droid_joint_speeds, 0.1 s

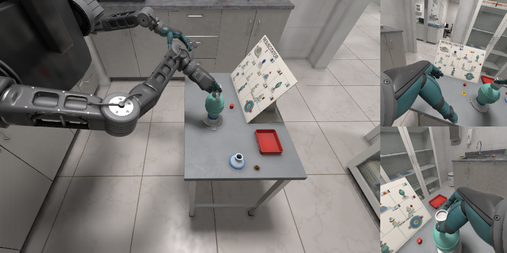R joints 68 -13 -86 71 13 -92 145, 574 210 220, 51 42 -75, 65 -76 2, 22, tips 16 22 124, 15 73 125, 7 45 63, -10 43 56. L joints -56 34 53 142 60 -48 59, 362 423 251, 46 -52 -72, -75 -66 0, 96, tips 15 13 123, 21 -104 125, 4 -106 125, -12 -107 122. Torso joints 363. Base. Camera 587 -448 748, -12 61 -78, 98 20 0

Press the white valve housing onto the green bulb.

[0.00, 0.00, 0.00, 0.00, 0.00, 0.00, 0.00, 0.66, -0.012, 0.007, 0.000, 0.000, 0.000, 0.000, 0.000, -0.010, 0.020, 0.000, -0.010, 0.020, 0.00, 0.00, 0.00, 0.00, 0.00, 0.00, 0.00, 0.00, 0.000, 0.000, 0.000, 0.000, 0.000, 0.000, 0.000, 0.000, 0.000, 0.000, 0.000, 0.000, 0.000, 0.000, 0.000, 0.00]
